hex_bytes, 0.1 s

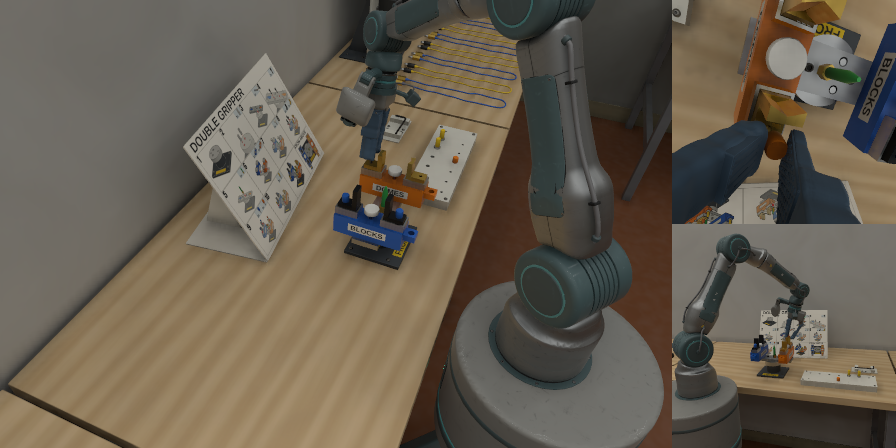R 87 657 952, -10 97 -24, -38 -26 -89, 14. Base. Camera 1695, 2 67 74, 100 -3 0

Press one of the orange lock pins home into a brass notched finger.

7FF7F6820800800800E99800800800
